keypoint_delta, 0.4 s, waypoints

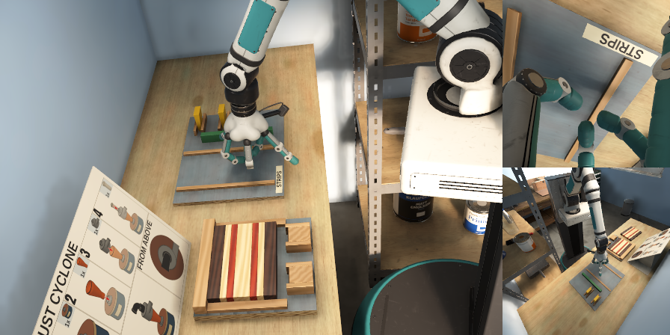R -135 918 1073, -5 100 -3, -55 -5 -83, 24, tips 0 -20 133, 109 -36 132, 11 16 133, -12 16 132, -110 -36 132. Base. Camera 985, -9 66 75, 99 14 0

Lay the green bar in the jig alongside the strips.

R477500641490497513529501498t500499500i504499496m500500500r501500500l496499496 B500500500
